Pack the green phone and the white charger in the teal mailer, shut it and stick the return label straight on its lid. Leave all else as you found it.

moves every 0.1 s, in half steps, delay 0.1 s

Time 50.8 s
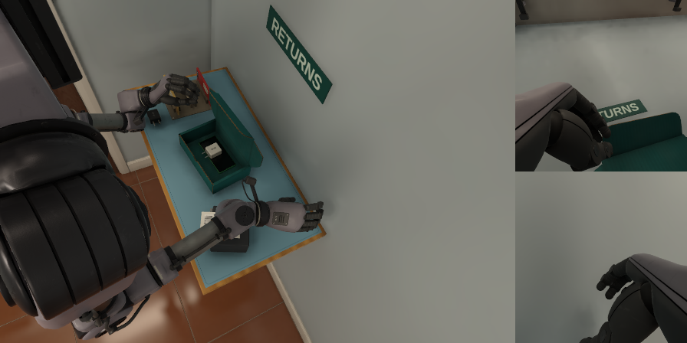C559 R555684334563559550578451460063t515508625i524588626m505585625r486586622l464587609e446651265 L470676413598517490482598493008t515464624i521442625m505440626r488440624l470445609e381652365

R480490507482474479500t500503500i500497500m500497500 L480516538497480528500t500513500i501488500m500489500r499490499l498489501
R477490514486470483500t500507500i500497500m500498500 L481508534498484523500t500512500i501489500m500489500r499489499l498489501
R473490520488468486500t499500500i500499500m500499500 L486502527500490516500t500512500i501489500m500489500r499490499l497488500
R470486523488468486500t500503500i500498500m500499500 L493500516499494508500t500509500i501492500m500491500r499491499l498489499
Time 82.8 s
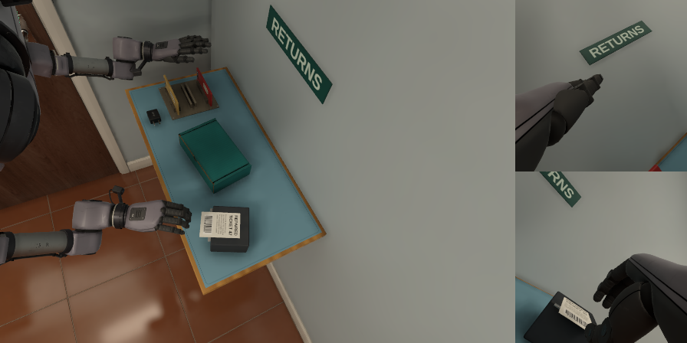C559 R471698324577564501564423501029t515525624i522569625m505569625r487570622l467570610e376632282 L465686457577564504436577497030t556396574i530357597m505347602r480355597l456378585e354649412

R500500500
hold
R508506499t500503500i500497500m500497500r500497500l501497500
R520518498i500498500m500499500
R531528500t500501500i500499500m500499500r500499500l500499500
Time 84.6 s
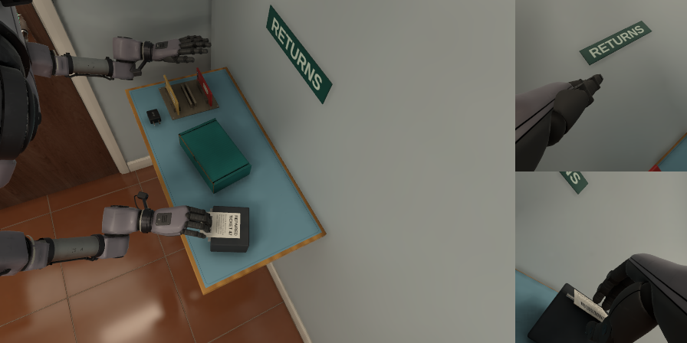C559 R486706325577564502564423501022t515528624i522565625m505565625r488565622l468564610e390641282 L465686457577564504436577497030t556396574i530357597m505347602r480355597l456378585e354649412

Rt500503500i500496500m500495500r500495500l501494500
Rt500503500i500496500m500495500r500495500l501494500
Ri500496500m500495500r500495500l501494500
Rt500503500i500496500m500495500r500495500l501494500
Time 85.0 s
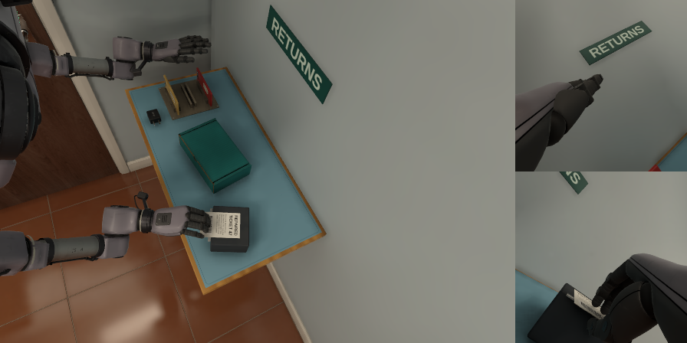C559 R486706325577564502564423501012t515532624i522560625m505558625r488558622l470557610e390641282 L465686457577564504436577497030t556396574i530357597m505347602r480355597l456378585e354649412

Rt500503500i500496500m500495500r500495500
Rt500503500i500496500m500495500r500495500
Rt500504500i500495500m500496500
Rt500499500i500495500m500500499
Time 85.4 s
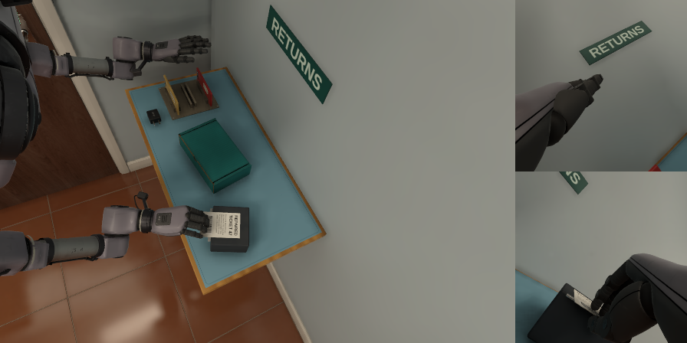C559 R486706325577564502564423501006t515534624i521555625m505554626r489552622l471552610e390641282 L465686457577564504436577497030t556396574i530357597m505347602r480355597l456378585e354649412

Rt500502500i500499500m500498499r500498500l500499500
Rt500506498i500499499m500497498r500497500l500498500
Rt501512497i500497498m500496499
Rt501513496i500496498
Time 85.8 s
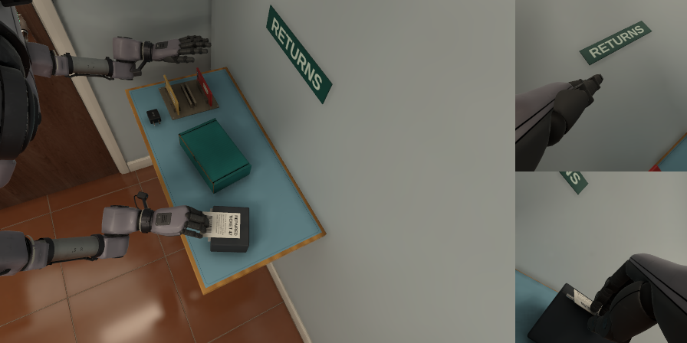C559 R486706325577564502564423501004t515534624i521553625m505554626r489550622l471551610e390641282 L465686457577564504436577497030t556396574i530357597m505347602r480355597l456378585e354649412

Rm500495498r500497499
R503494500m500494498r500496498l500499499
R503482500t501510497
R506472499r500495498
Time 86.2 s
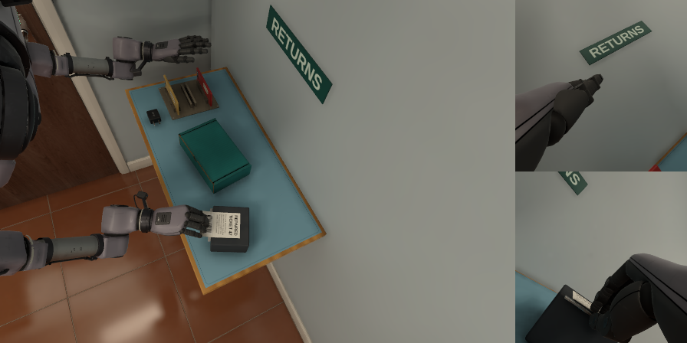C559 R486705325577564501564423501000t515538623i521552624m505552626r489550622l472549609e389641282 L465686457577564504436577497030t556396574i530357597m505347602r480355597l456378585e354649412

R508464499i500496499
R513456500
R520450501t501506498r500500501
R523442501r500501500
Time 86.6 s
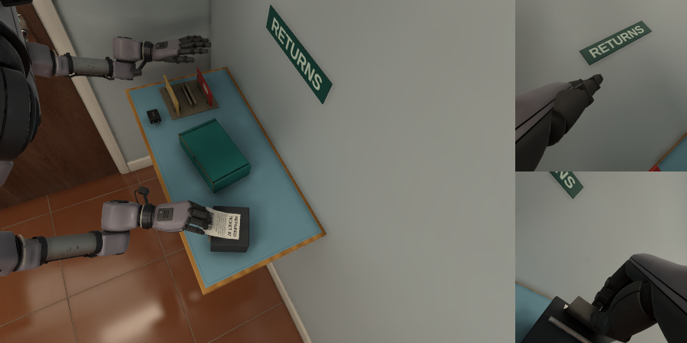C559 R488697325576564502564424501000t515540623i521552625m505551625r489546621l472549609e386638280 L465686457577564504436577497030t556396574i530357597m505347602r480355597l456378585e354649412

R526432500t501507498i500495498m500496498l500499500
R521424499
R513418500
R517430496497506500500
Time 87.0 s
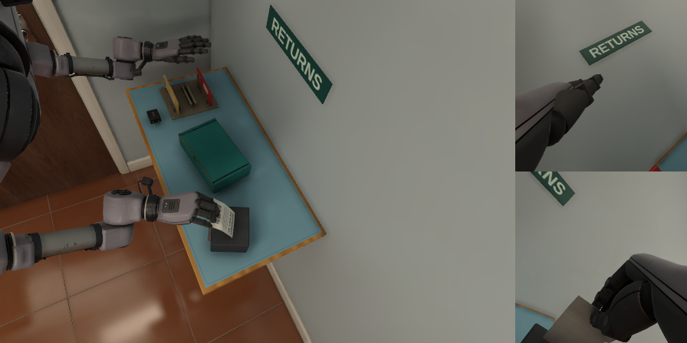C559 R493682325576565502565424501000t515540623i521552625m505551625r489547621l472548609e383636278 L465686457577564504436577497030t556396574i530357597m505347602r480355597l456378585e354649412

R536452488494514501500
R559476482493522505500
R577496476490528509500
R587506473489532517500
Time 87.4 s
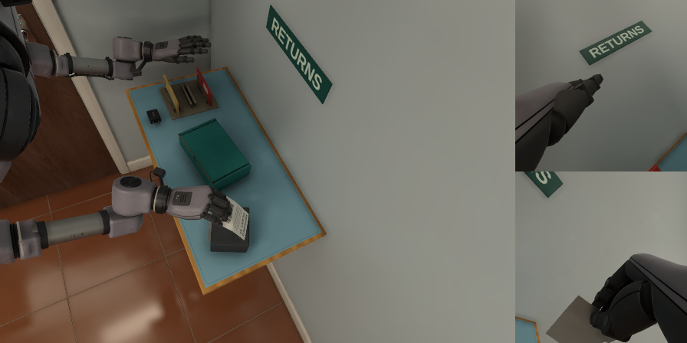C559 R502673321574567490567426497000t515540623i521552625m505551625r489547621l472548609e383637282 L465686457577564504436577497030t556396574i530357597m505347602r480355597l456378585e354649412

R587508476489530522500
R582506482491524526500
R576500490491516529500
R571494499494506532500
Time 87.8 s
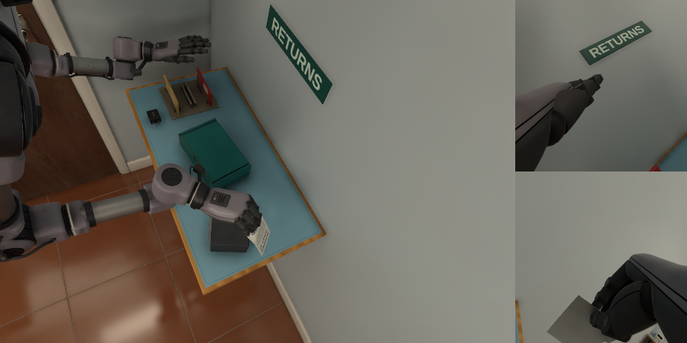C559 R520674316558577473577437488000t515540623i521552625m505551625r489547621l472548609e398647294 L465686457577564504436577497030t556396574i530357597m505347602r480355597l456378585e354649412

R562488510499496533500
R552486519501486530500
R541484529503478528500
R526488535504472524500
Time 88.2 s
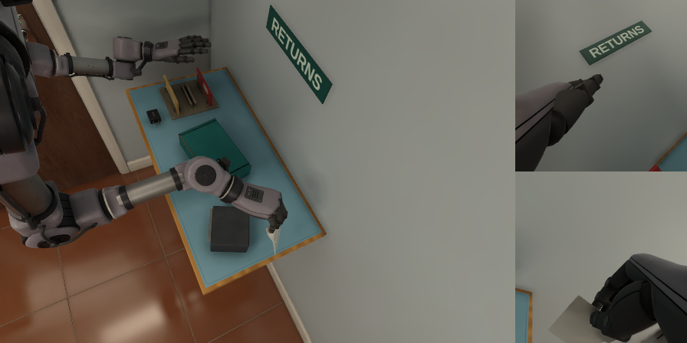C559 R532672318541588475590456493000t515540623i521552625m505551625r489547621l472548609e414652302 L465686457577564504436577497030t556396574i530357597m505347602r480355597l456378585e354649412

R515492541505468519500
R504496542507466516500
R500498544510464513500
R494500545509464510500
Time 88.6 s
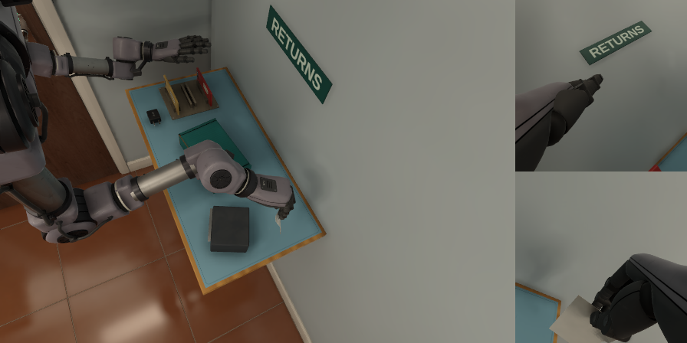C559 R534671328533594488594469514000t515540623i521552625m505551625r489547621l472548609e421653305 L465686457577564504436577497030t556396574i530357597m505347602r480355597l456378585e354649412

R489502545508464509500
R484502547509462508500
R482504547511462506500
R480506546510464503500
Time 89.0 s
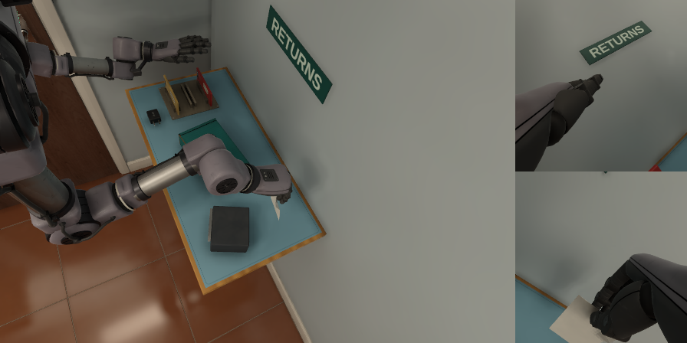C559 R532671338528596503589473538000t515540623i521552625m505551625r489547621l472548609e422653305 L465686457577564504436577497030t556396574i530357597m505347602r480355597l456378585e354649412

R476506548512464502500
R476506548513464503500
R474506546513464503500
R474506546512462502500
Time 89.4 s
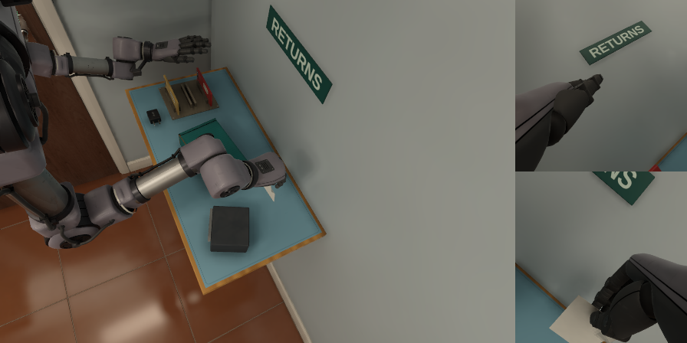C559 R526673349524596518576470558000t515540623i521552625m505551625r489547621l472548609e423653303 L465686457577564504436577497030t556396574i530357597m505347602r480355597l456378585e354649412

R473506545513462500500
R473506545513462500500
R471508544513464500500
R471508544513464500500
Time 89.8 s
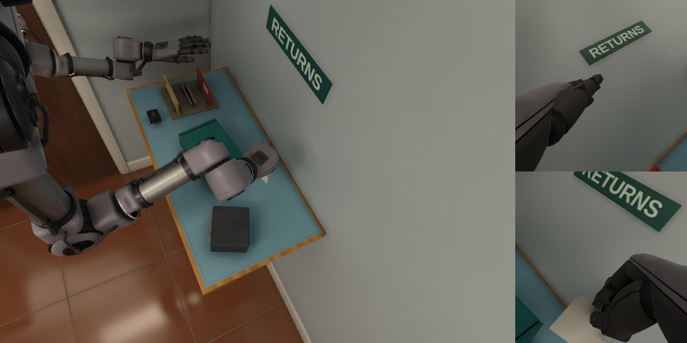C559 R520674360517593532557464574000t515540623i521552625m505551625r489547621l472548609e425653300 L465686457577564504436577497030t556396574i530357597m505347602r480355597l456378585e354649412

R470510543514464502500
R470510540514464502500
R469510537513464500500
R468510536513464500500
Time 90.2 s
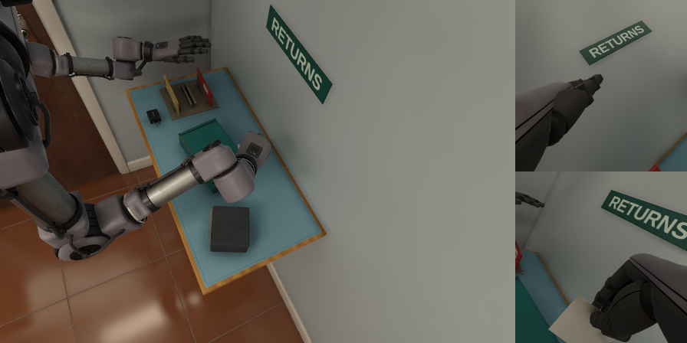C559 R513675370507590544536457583000t515540623i521552625m505551625r489547621l472548609e429653298 L465686457577564504436577497030t556396574i530357597m505347602r480355597l456378585e354649412

R469510537514466502500
R469510534514464502500
R468510533514464502500
R469510531517464501500
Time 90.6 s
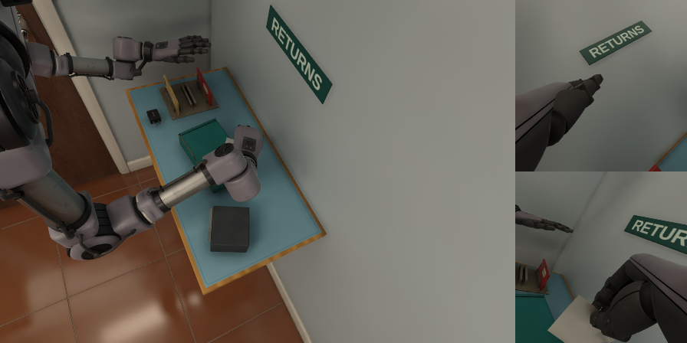C559 R506677378495585553513448584000t515540623i521552625m505551625r489547621l472548609e434653298 L465686457577564504436577497030t556396574i530357597m505347602r480355597l456378585e354649412

R469510531517464501500
R470508530516464500500
R471506528516466500500
R472506524517466501500
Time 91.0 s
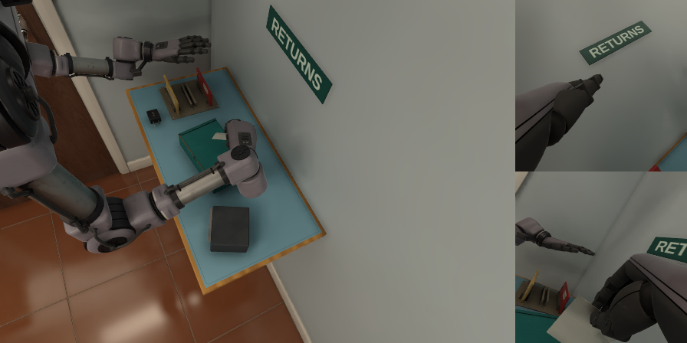C559 R498678385480578560491438578000t515540623i521552625m505551625r489547621l472548609e441653301 L465686457577564504436577497030t556396574i530357597m505347602r480355597l456378585e354649412

R474506522517466501500
R474504522517466501500
R473504520517466501500t500506498i500494498m500495498r500501500
R477502515516472500500
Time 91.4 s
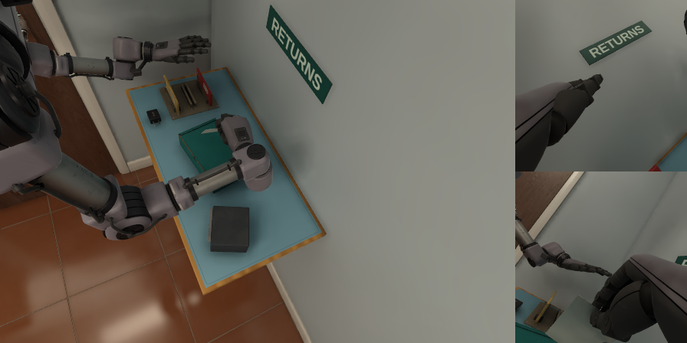C559 R492679390464569562474428564000t515540623i521552625m505551625r489547621l472548609e448651308 L465686457577564504436577497030t556396574i530357597m505347602r480355597l456378585e354649412

R484502510513478500500
R489502507507486501500
R496500502
hold
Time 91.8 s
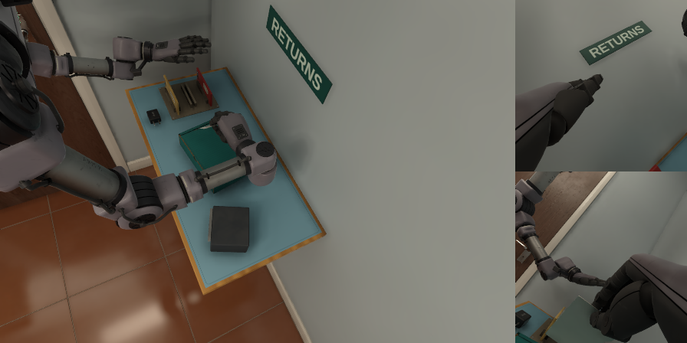C559 R488679392455564562465423554000t515539623i521551625m505550626r489548621l472548609e453649313 L465686457577564504436577497030t556396574i530357597m505347602r480355597l456378585e354649412

hold
R500504500500500500500
R500518500503496497500
R502532501504492495500
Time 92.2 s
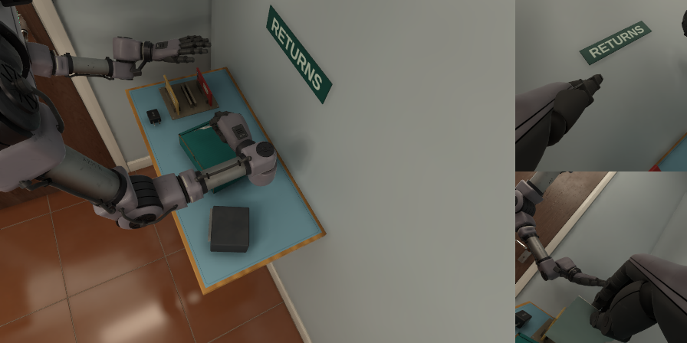C559 R488680392455564562465423554000t515539623i521551625m505550626r489548621l472548609e453649313 L465686457577564504436577497030t556396574i530357597m505347602r480355597l456378585e354649412

R504542498504490495500
R507542495504490495500 L500502497
R509536489501494496500 L494510485500506503500
R510530488500498497500 L489520473503514505500
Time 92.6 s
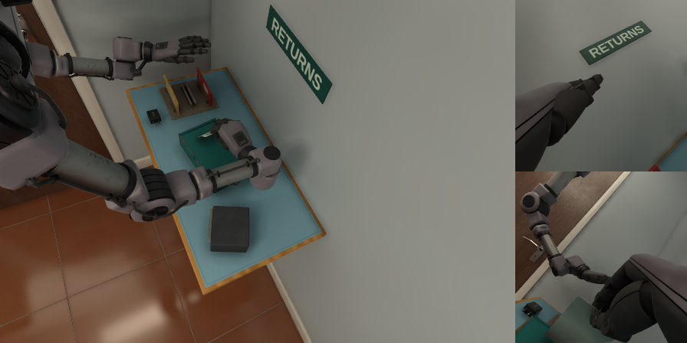C559 R489688391453564561459423549000t515539623i521551625m505550626r489548621l472548609e459647317 L465687457576564504436577497030t556396574i530357597m505347602r480355597l456378585e354649412

R510528485 L480530458505522509500
R511526483 L478536445504526514500
R514522483 L480534439504530517500
R513522485 L485532440505530519500
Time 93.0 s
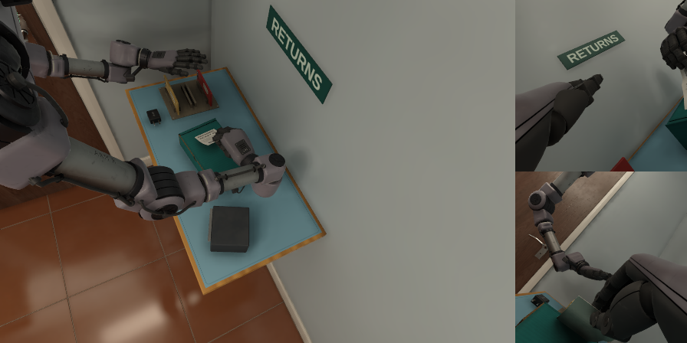C559 R491694388453564561458423549000t515539623i521551625m505550626r489548621l472548609e464645317 L461693446571570494430571511030t556396574i530357597m505347602r480355597l456378585e352649412

R510522488 L486530444505530522500
R509522486 L489528444506530524500
R509518489 L492524447508528525500
R508516491 L498524446507528526500
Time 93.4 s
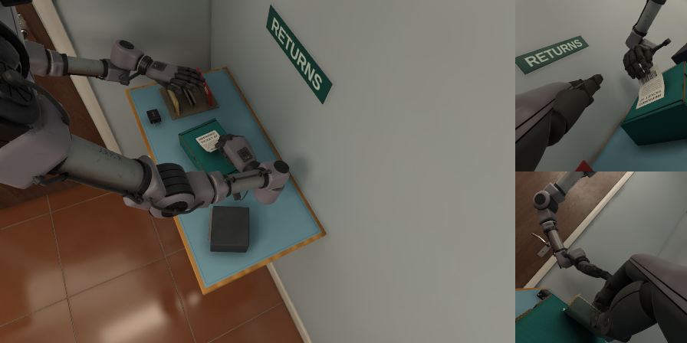C559 R494699385453564561458423549000t515539623i521551625m505550626r489548621l472548609e469642318 L458700434556581484424558530030t556396574i530357597m505347602r480355597l456378585e351648413

R506512492 L499526448507526526500
R505510494 L501528449507524526500
R504508495 L503532453506520524500
R504508495 L509534461506516521500
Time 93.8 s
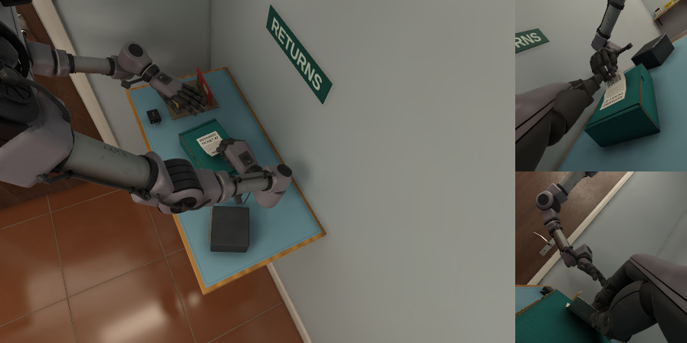C559 R495701384453564561458423549000t515539624i521551625m505550626r489548621l472548609e473639319 L456707422536592481421540547030t556396574i530357597m505347602r480355597l456378585e354649413

R504508495 L515544463504510514500
R504508495 L518552468501506506500
R503504497 L517550473
L515542479
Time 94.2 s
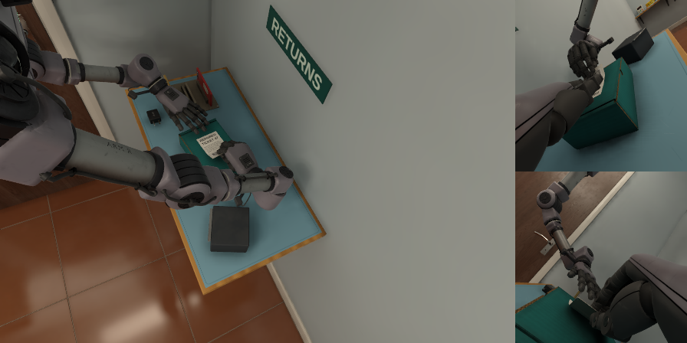C559 R495703383453564561458423549000t515539624i521551625m505550626r489548621l472548609e477637321 L459717415527595481422533553030t556396574i530357597m505347602r480355597l456378585e362651409

L510530485
L508520491
L506516492m500501502
L505516491m500501502
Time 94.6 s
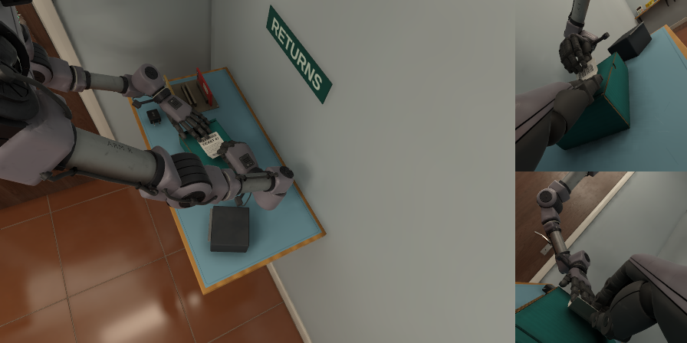C559 R495703383453564561458424549000t515539624i521551625m505550625r489548621l472548609e478636321 L461723412528594481422534553031t556396574i530356596m505345600r480355597l456378585e367652406

L506514489m500502503
L510510485m500503504r500502503
L512508479i500502502r500503503l500501501
L514508477m500505506
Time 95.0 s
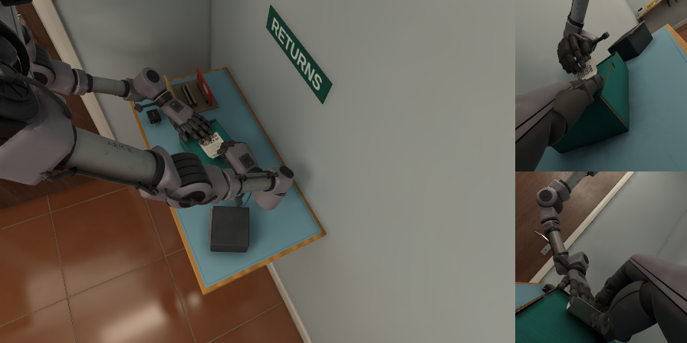C559 R495703383453564561458424549000t515539624i521551625m505550625r489548621l472548609e478636321 L463724410529594480423535553032t556396574i530355595m505344599r480353595l456378585e369653405

L507508485503500505500r500504504
Li500502502m500505506l500501502
Li500502502
Lm500505506r500503504l500500501
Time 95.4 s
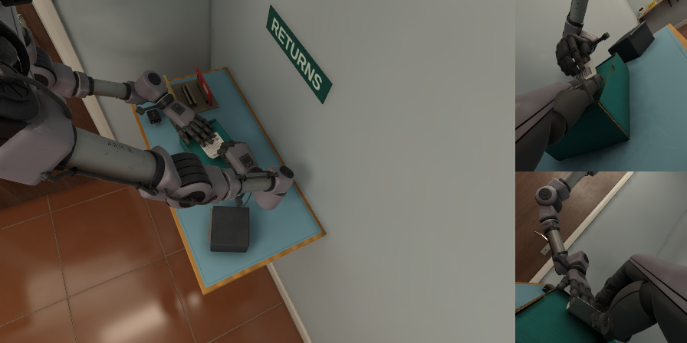C559 R495703383453564561458424549000t515539624i521551625m505550625r489548621l472548609e478636321 L465724408530593481423536552031t556396574i530356596m505345600r480354596l456379586e370653403

Li500502503m500506506l500499499
Lr500504505
Li500503503l500498498
R500500497 Li500502502m500506506l500499499
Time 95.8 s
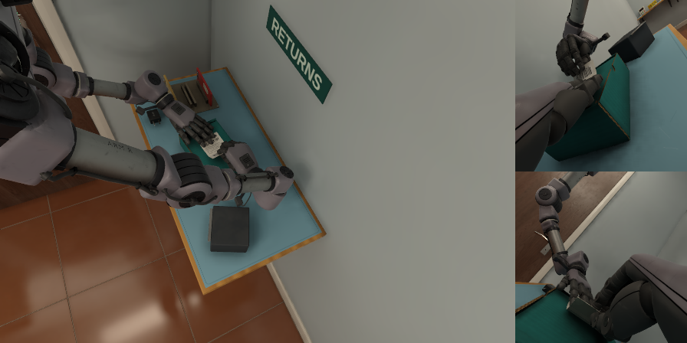C559 R495703383453564561458424549000t515539624i521551625m505550625r489548621l472548609e478636321 L465724408530593480423536552031t556396574i530356597m505345600r480354596l456379587e370653403

Li500502502m500506506r501504505l500498497
Li500502502l500498497
Lm500506507
Lr500503504l500499498
Rt501504499i500498499m500498499 Li500503503
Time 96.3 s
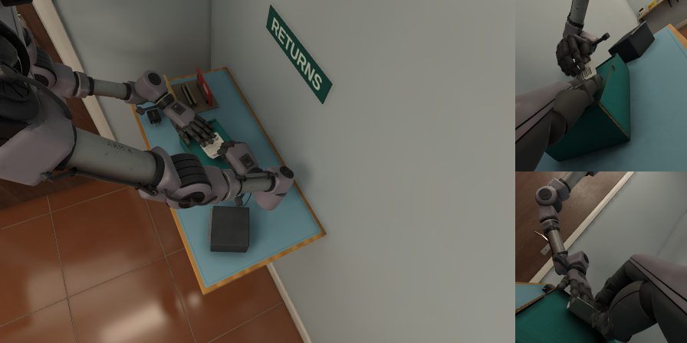C559 R495703383453564561458424549000t515539624i521551625m505550625r489548621l472548609e477637321 L465724408530593480423536552030t556396574i530357597m505346600r480354597l456378586e370653403

R501500498498500499500t501500500i500499500m500499500 Lm500506507
R500500500497500497500t500499500i500501500m500501500r500501500l500501500 Lm500507508r501504505l500499498
R498498499497500497500 Lr501505505
R497498500497500497500t500499500i500502500m500502500r500502500l500502500
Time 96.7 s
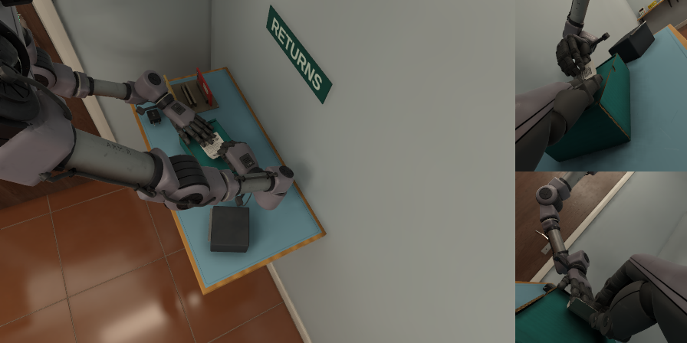C559 R496703383454565560457424550000t515538624i521551625m505551626r489548621l472548609e476638320 L465723408530593480423536552030t556396574i530357597m505346601r480355597l456379587e370653403

R498498499495500496500t500498500m500502500r500502500l500502500 Lr500504503l500498497
R499498502495500496500t500494500i501505500m500505500r499506500l499505500 Ll500498496
R497498500495500496500t500489500i501510500m500511499r499507500l498511501 Lr501504504l499498496
R499498502494500495500t500486500i501512500m500511499r499512500l497513501 Li500502503r501505505l499498495
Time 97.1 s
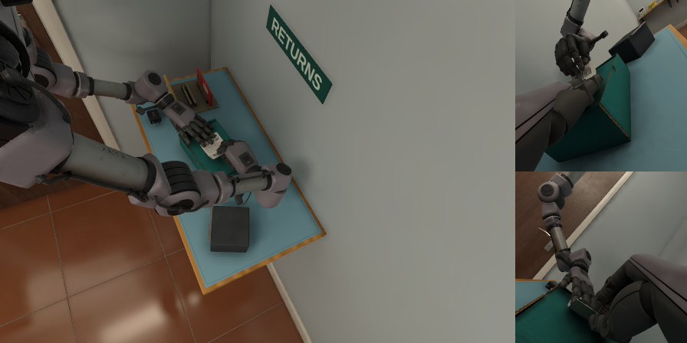C559 R495703383456568558455427552003t515535624i521554625m505553626r489551620l471551609e472641318 L465723408530593480423536552030t556396574i530358597m505346601r480355597l456379587e370653403

R497498500493500496500t499487500i501509501m500510500r499509501 Lr501504504
R500498500493500496500t500490500r499509501l499506500 Ll500499498
R501498498492500494500l499505500 Lm500507508l500500501
R504498495494500495500i500501500 Lm500508508
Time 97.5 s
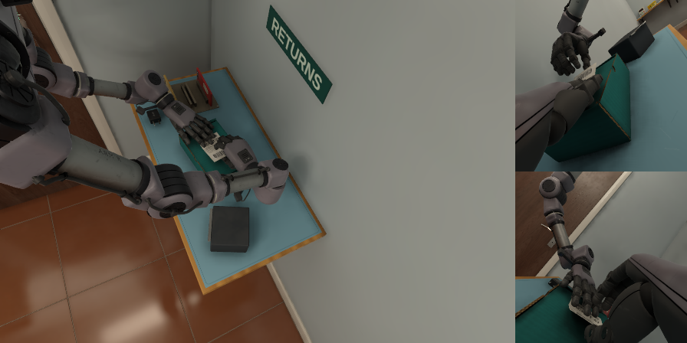C559 R495702383458572555453431555029t515522624i522566625m505566625r488563621l468564610e468643317 L465723408530593480423536553030t556396574i530357597m505346601r480355597l456377583e370653403

R506496489495500496500t500498500 Lm500508508
R513494482t500499500r500501500 Lm500507507r500503504
R515492476502500501500t500505501 Lm500508508
R520488470505500504500t500507501 Lr501504505
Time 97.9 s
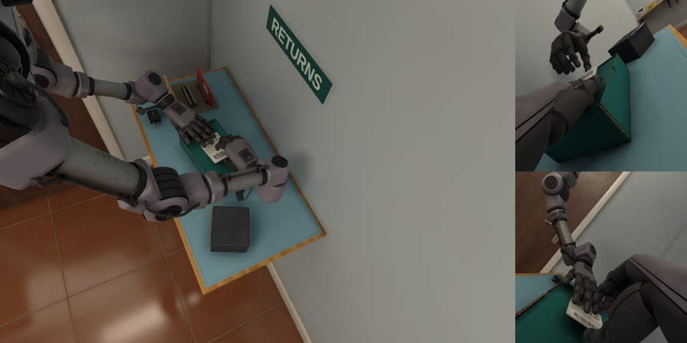C559 R496702382460576552451434558033t515519624i522566625m505567625r488566621l468568610e466644316 L465723408530593480423536553030t556396574i530357597m505346601r480356597l456378585e370653403

R522486467506500505500t500507500
R516488474505500504500
R507494488503500503500 Li500502502
hold
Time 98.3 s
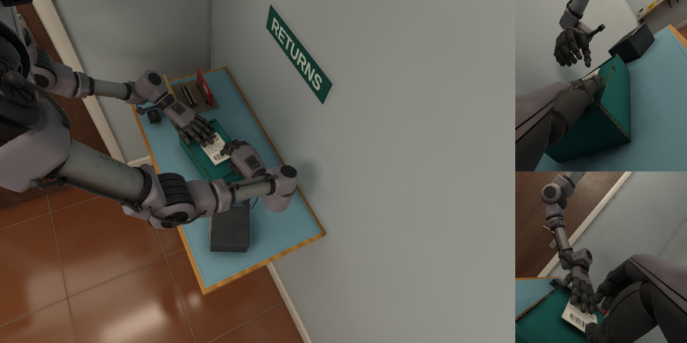C559 R500699376458573554453431555025t515526624i522566625m505567625r487567621l468568610e470643312 L466723408530593480423536552029t556396574i530357598m505347602r480356598l456378585e370653403

Lm500508508
hold
hold
Lm500508509
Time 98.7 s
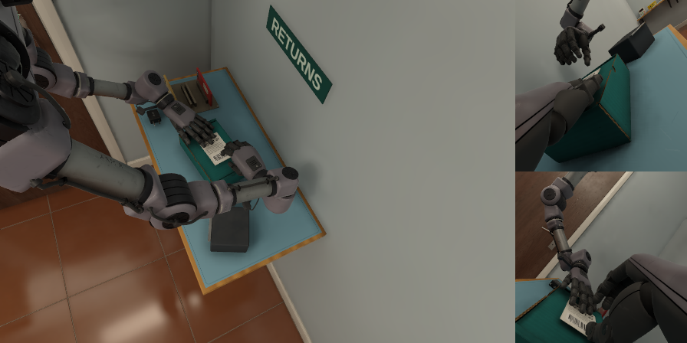C559 R501699375457572555453431555025t515527624i522566625m505567625r487567621l468568610e471642312 L466723408530593480423536553029t556396574i530357597m505347601r480355598l456378585e370653403

R497502500
Li500501502
hold
Li500501501
